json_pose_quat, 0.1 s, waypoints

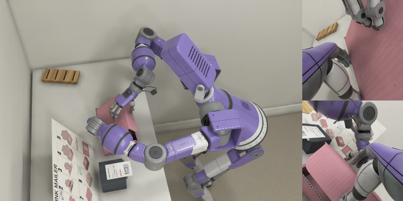R 489 -30 151, 19 9 -98, 88 43 21, 78, tips 15 -1 124, 21 92 125, 4 92 125, -13 93 122. L 618 -10 62, 0 0 -100, -13 99 0, 76, tips 14 -1 124, 20 -92 126, 4 -92 125, -13 -93 122. Base. Camera 566 1080 1559, -12 -64 -76, -98 18 1
{"right": {"position": [0.489, -0.030, 0.151], "rotation": [0.055, 0.527, 0.843, 0.088], "gripper": 0.078, "thumb": [0.015, -0.001, 0.124], "index": [0.021, 0.092, 0.125], "middle": [0.004, 0.092, 0.125], "ring": [-0.013, 0.093, 0.122]}, "left": {"position": [0.618, -0.010, 0.062], "rotation": [0.001, 0.063, -0.998, 0.000], "gripper": 0.076, "thumb": [0.014, -0.001, 0.124], "index": [0.020, -0.092, 0.126], "middle": [0.004, -0.092, 0.125], "ring": [-0.013, -0.093, 0.122]}, "base": [0.000, 0.000, 0.000]}

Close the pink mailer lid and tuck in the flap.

{"right": {"position": [0.487, -0.031, 0.140], "rotation": [0.059, 0.527, 0.842, 0.094], "gripper": 0.075, "thumb": [0.015, 0.001, 0.124], "index": [0.021, 0.091, 0.125]}, "left": {"position": [0.617, -0.011, 0.062], "rotation": [0.002, 0.065, -0.998, 0.002], "thumb": [0.015, -0.001, 0.124], "index": [0.021, -0.092, 0.126], "middle": [0.004, -0.093, 0.125]}, "base": [-0.001, 0.000, 0.000]}
